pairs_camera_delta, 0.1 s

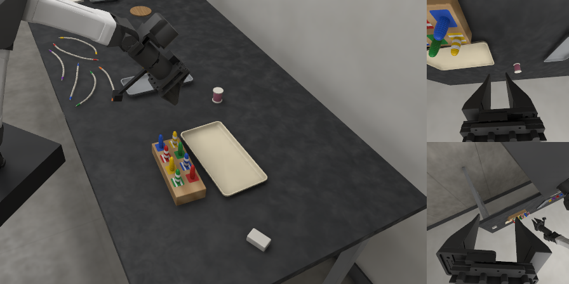R -508 303 568, 40 14 91, -24 -94 25, 75. L -116 -121 1059, 50 39 77, -45 -64 62, 32. Camera 780, 8 -72 -69

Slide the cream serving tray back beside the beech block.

R: rotation rx=+0.0 ry=-0.1 rz=-0.1 | L: position x=-31 y=-3 z=-31 rotation rx=+0.0 ry=+0.1 rz=+0.0
